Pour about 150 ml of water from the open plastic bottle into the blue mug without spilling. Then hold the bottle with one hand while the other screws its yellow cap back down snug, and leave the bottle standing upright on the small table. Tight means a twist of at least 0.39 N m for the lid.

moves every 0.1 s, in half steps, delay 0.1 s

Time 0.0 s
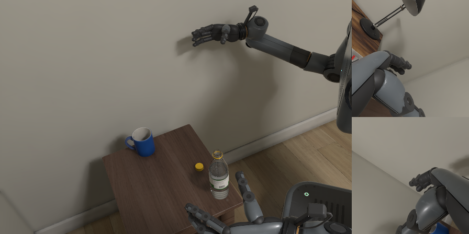C541 R509648524443491418418501557096t517487622i529606624m506607625r482607621e629691517 L501637347450492586586480547096t517513622i529394624m506393625r482393621e620678342

hold
L497502508
L490506521498498500500r500501500
L478514542498496502500
L466524564496494502500
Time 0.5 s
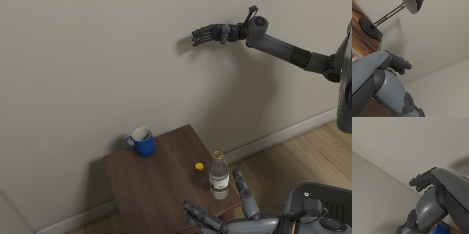C541 R509648524443491418418501557096t517487622i529606624m506607625r482607621e629691517 L498639352449492586585481549096t517513622i529394623m506393625r482394621e619679343

L457528579496492502500t500499500i500501500m500501500
L454530587496490502500t500499500r500501500
L455534593494490503500t500497501i500502501m500502500
L459538594494492503500t500497501i500502501m500504500r500503500
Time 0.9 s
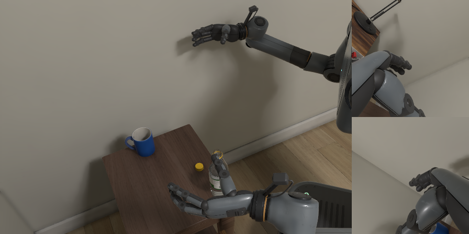C541 R509648524443491418418501557096t517487622i529606624m506607625r482607621e629691517 L488646371444494582582484555096t517511622i529395624m506394625r482395621e615681344

L475546593494490503500t500499500i500501500m500501500r500501500e483524528
L493554591494490503500t500499501i500502501m500502500r500502500e504534562
L518560583494490501500t500501500i500499500m500499500r500499500e532518557
R502500502 L543566572494490501500t500499501i500499500m500501500r500501500e562494540
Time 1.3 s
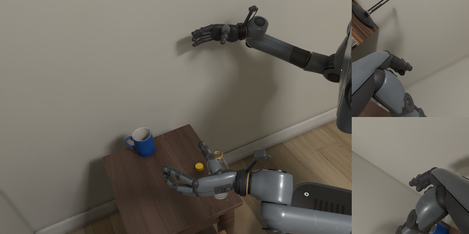C541 R509648524443491418418501557096t517487622i529606624m506607625r482607621e629691517 L485658390438496578578488562096t517510623i529398625m506396625r482397621e616686354

L562568558494492503500t500499500i500499500r500499500
L573564547494492503500r500501500
L578566541494494501500
L580566540494494503500i500501500m500501500
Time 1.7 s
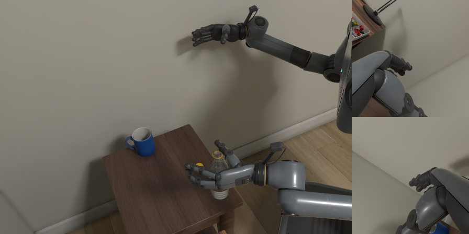C541 R509648524443491418418501557096t517487622i529606624m506607625r482607621e629691517 L501672402432498574573492567095t517509623i529398625m506397625r482397621e635678360

L576570539496494502500r500501500e551448483
L572572537496494500500t500499501m500501500r500501500e527458469
L559578530494494501500m500501500r500501500e502476460
L542584522496494500500t500498501i500497499m500501500r500501500e485498471
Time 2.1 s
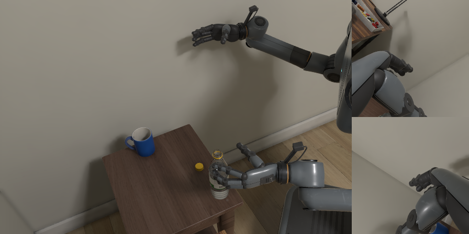C541 R509648524443491418418501557096t517487622i529606624m506607625r482607621e629691517 L516687410428499570570496572092t517509623i528403626m506398625r482398621e642670356

L524588516496496502500m500501500r500501500
L509588511496496502500i500496499
L499586508496496500500t500498500m500501500r500501500
L495584507498496500500t500490502i500502500m500504500r500501500
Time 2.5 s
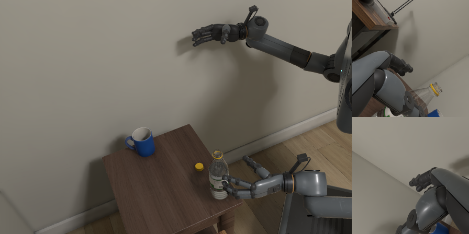C541 R509648524443491418418501557096t517487622i529606624m506607625r482607621e629691517 L519707413426500567567499574091t517507624i528401626m506399624r483399621e636675355

L496570504498496500500t500499500i500498499m500501500r500501500
L496550502t500502499i500500499e476520504
L498528502498498500500
hold
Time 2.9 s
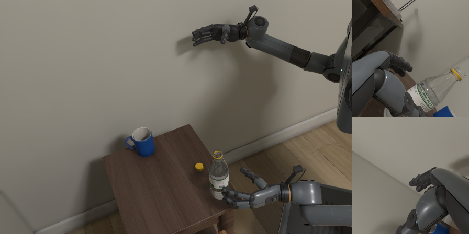C541 R509648524443491418418501557096t517487622i529606624m506607625r482607621e629691517 L519718414424499565565500576088t517505624i528401625m506400625r483400621e631680356

L500502500
hold
Lt500499500m500501500r500501500
L494502503
L487504509t500498500i500501500e486510501
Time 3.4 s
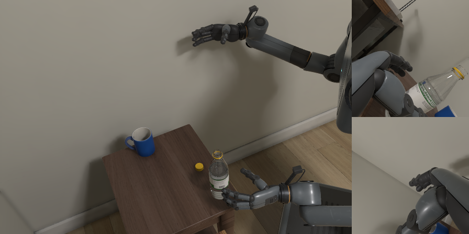C541 R509648524443491418418501557096t517487622i529606624m506607625r482607621e629691517 L518719414424500565565500576088t517506623i528401625m506400624r483400621e630680357

L476508518t500497501r500503500e475518507
L463514528500500498500t500492501i500504501m500502500r501506500e459528510
L457514534t499496500i500503500m500503500r500503500e455530514
L459510532t499497500i500504500m500505500r500504500e459528516
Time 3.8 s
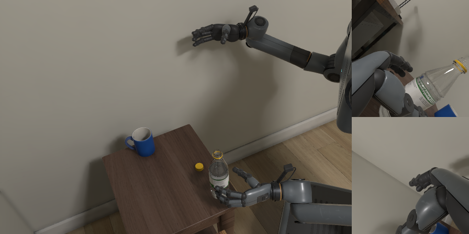C541 R509648524443491418418501557096t517487622i529606624m506607625r482607621e629691517 L511721420424500565565500576080t517500624i528404625m506402624r483405621e622686359

L463506530t500497499i500503499m500505500r500505500e461524514
L467504529t500496500i500504500m500505500e459520510
L470502525t500496500i500505500m500505500r500505500e463516508
L476502520t500495500i499506500m500505500r500505500e471512507
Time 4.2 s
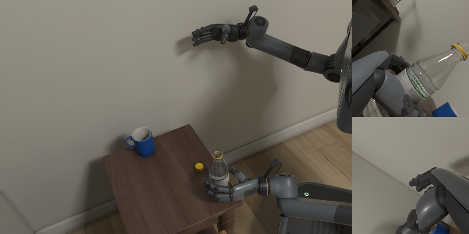C541 R509648524443491418418501557096t517487622i529606624m506607625r482607621e629691517 L503722426424500565565500576071t517496624i528409625m506408624r484410621e614690361

L487502513m500505500r500505500e482508506
Lt500496500i500505500m500505500r500505500
L500500500t500496500i499505500m500505500r500505500
Lt500496500i500505500m500505500r500505500
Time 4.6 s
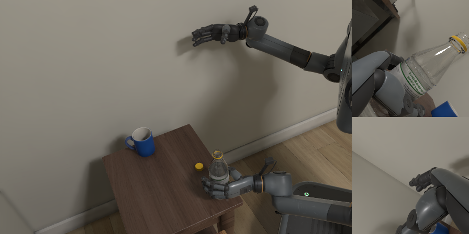C541 R509648524443491418418501557096t517487622i529606624m506607625r482607621e629691517 L501723428424500565565500576060t517492624i527415625m506414624r484416621e611691362

Lt500496500i500505500m500505500r500505500
Lt500496500i500505500m500505500r500505500
Lt500496500i500505500m500505500r500505500
Lt500496500i500505500m500505500r500505500
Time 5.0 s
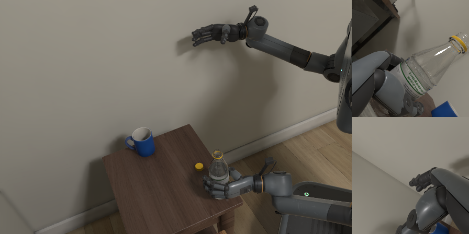C541 R509648524443491418418501557096t517487622i529606624m506607625r482607621e629691517 L501723428424500565565500576050t517487624i526421625m506420625r485422621e611691362

Lt500501500i500505500m500505500r500505500
Li500505500m500505500r500505500
Li500499500m500505500r500505500
Lm500505500r500505500
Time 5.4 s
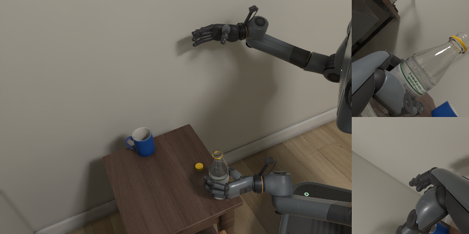C541 R509648524443491418418501557096t517487622i529606624m506607625r482607621e629691517 L501723427424500565565500576045t517488624i526425625m506427625r485428621e611691362

Li500498500m500505500r500505500
Lm500505500r500502500
Lm500505500r500499500
Lm500505500
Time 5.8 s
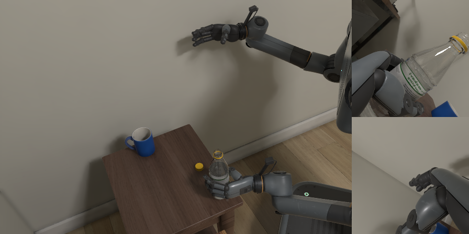C541 R509648524443491418418501557096t517487622i529606624m506607625r482607621e629691517 L501723428424500565565500576044t517489624i526423625m506433625r485431621e611691362

Lm500505500
Lm500505500
Lm500505500
Lt500491499i500503499m500501499r500501500
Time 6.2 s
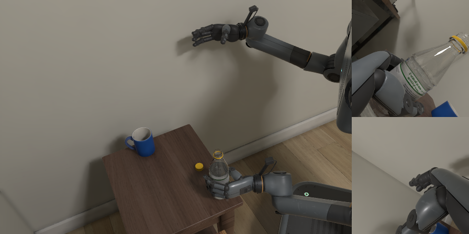C541 R509648524443491418418501557096t517487622i529606624m506607625r482607621e629691517 L501723428424500565565500576042t517489624i526423625m506437625r485429621e611691362

Lt501484498i499507499m500502498r500502500
L498494500t501478497i499510499m500503498r500503499
L496486502t501484498i499508499m500506498
L495474507t501485498i499510499m500509497r500503499
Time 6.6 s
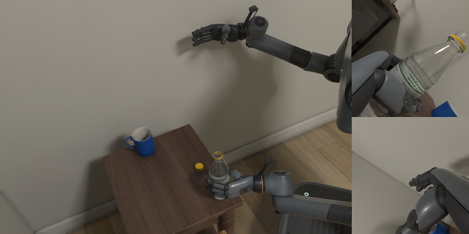C541 R509648524443491418418501557096t517487622i529606624m506607625r482607621e629691517 L501722428424501565565500576030t516479622i526428624m506437624r485431621e612691362

L493462511m500509497e497500494
L495462511t502487498i499507499e493500491
L495470507r500502500e500498498
L498482504
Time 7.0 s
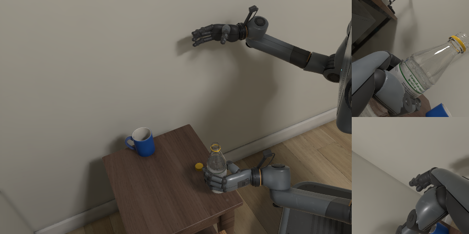C541 R509648524443491418418501557096t517487622i529606624m506607625r482607621e629691517 L499714430424500565565500576027t516479622i526431624m506439624r486432620e611691361

L500492502
hold
hold
L495498507500504498500
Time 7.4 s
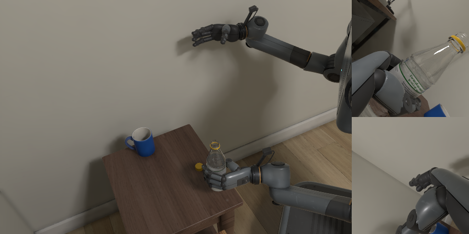C541 R509648524443491418418501557096t517487622i529606624m506607625r482607621e629691517 L499714430424500565565500576027t516479622i526431624m506439624r486433621e612691362

L489498515499510494500
L478498524501516490500t503487498r500502500
L471498533501522488500
L466496542501528486500
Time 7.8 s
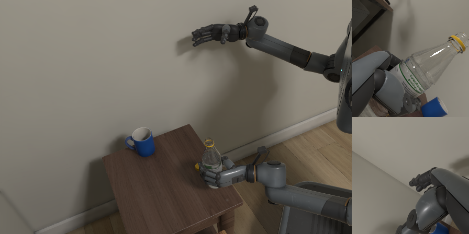C541 R509648524443491418418501557096t517487622i529606624m506607625r482607621e629691517 L495714436432504574573495568027t517479622i526431624m506439624r486433621e607692361

L464496544500532482500r500503499
L462496546500532482500
L460496546500532482500
L458496546502530484500e499520589
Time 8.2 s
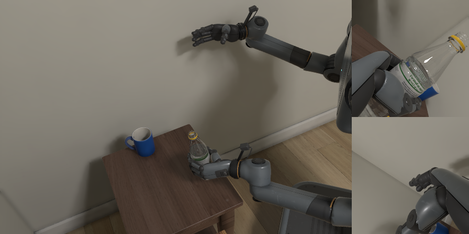C541 R509648524443491418418501557096t517487622i529606624m506607625r482607621e629691517 L487713446453511588586483548027t517479622i526431624m506439624r486434620e600695365

L463496548502532484500e501518614
L464502548500532482500e472514579
L464508546500530480500e432508519
L460502546500530482500e400500480
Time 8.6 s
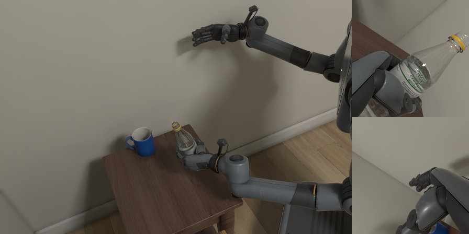C541 R509648524443491418418501557096t517487622i529606624m506607625r482607621e629691517 L480713458477513597592471525027t517479622i526431624m506439624r486434620e592698379

L458498546500532484500e386488469
L458498546500532484500e386480481
L458500544500530482500e398478504
L462502542498526480500
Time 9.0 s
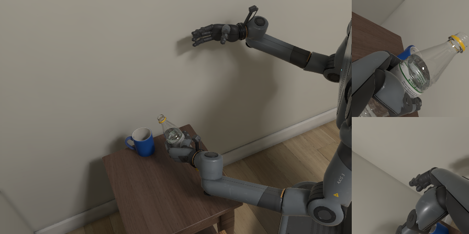C541 R509648524443491418418501557096t517487622i529606624m506607625r482607621e629691517 L471714468503512599591459502027t517479622i526431624m506439624r486434620e568694376

L469502537498524478500
L480506526495518474500
L492510517491512473500
L497512508489506473500
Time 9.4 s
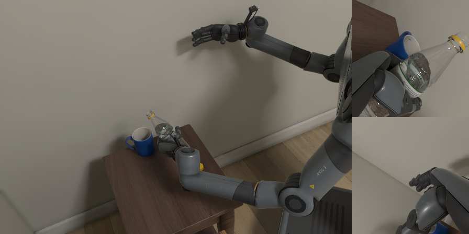C541 R509648524443491418418501557096t517487622i529606624m506607625r482607621e629691517 L468716475520512597581442490027t517479622i526431624m506439624r486434620e553689380

L502512502487504473500
L506512497487502471500
L508514495487500471500
L508514495487500473500
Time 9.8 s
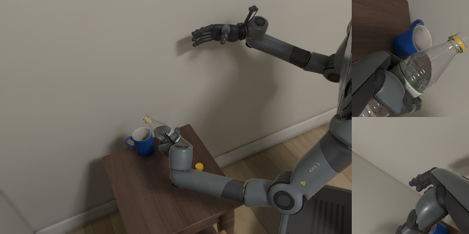C541 R509648524443491418418501557096t517487622i529606624m506607625r482607621e629691517 L469719475525515596566425495027t517479622i526431624m506439624r486434620e547685378

L510514497487500473500
L510512497487500473500
L508510495488500477500
L506508497490502483500
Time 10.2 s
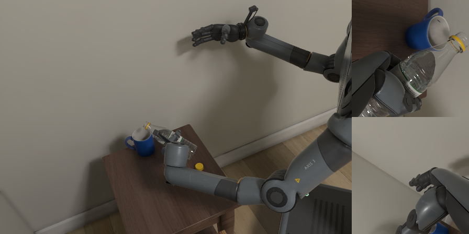C541 R509648524443491418418501557096t517487622i529606624m506607625r482607621e629691517 L471722474528518594550413502027t517478622i526431624m506439624r486434620e543682379

L504506498495502488500
L502500500497500494500
hold
hold
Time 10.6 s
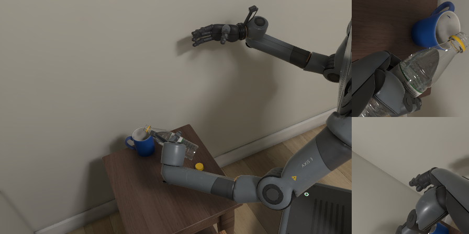C541 R509648524443491418418501557096t517487622i529606624m506607625r482607621e629691517 L471724474530519594545411504027t517478622i526431624m506439624r486434620e541681379

hold
L500496498495500494500
L502492498493500489500t501488498
L504486498492500483500
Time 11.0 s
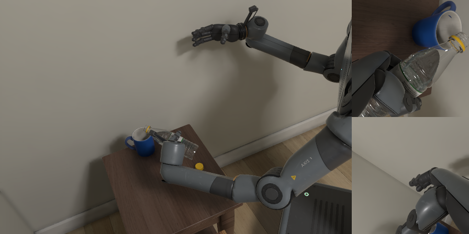C541 R509648524443491418418501557096t517487622i529606624m506607625r482607621e629691517 L471723473530520593541409506027t517478622i526431624m506439624r486434620e540680379

L506484497492500479500
L504486498492500483500t501484498i499507499m500507499r500501500
L500490500493500489500
L500492500495502490500
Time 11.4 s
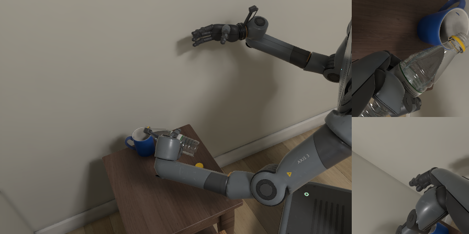C541 R509648524443491418418501557096t517487622i529606624m506607625r482607621e629691517 L472721473533521592529405511027t516478623i526431624m506439625r486433621e537677380

L502488500495502492500t502483497i499509499m500508497
L502490498495500490500
L502488498495500490500
L502488500495500490500
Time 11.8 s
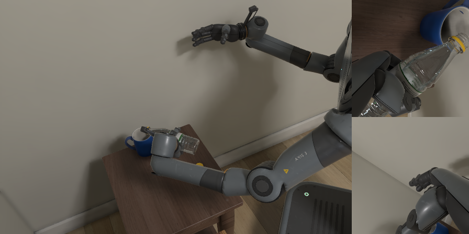C541 R509648524443491418418501557096t517487622i529606624m506607625r482607621e629691517 L472719473535521591522403514026t516478623i526431624m506439625r486433621e534675381

L500488500495500490500
L500490500497500492500
L500492500497500494500
L500492500498500496500
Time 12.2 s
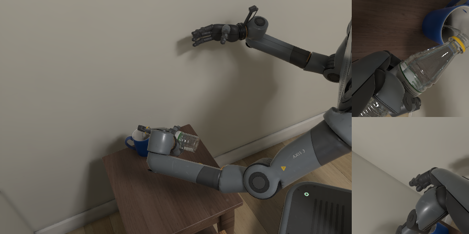C541 R509648524443491418418501557096t517487622i529606624m506607625r482607621e629691517 L472717473536521591516403516026t516478623i526431624m506439625r486433621e533673383

L502492500498500496500
L502494500498500496500
hold
hold
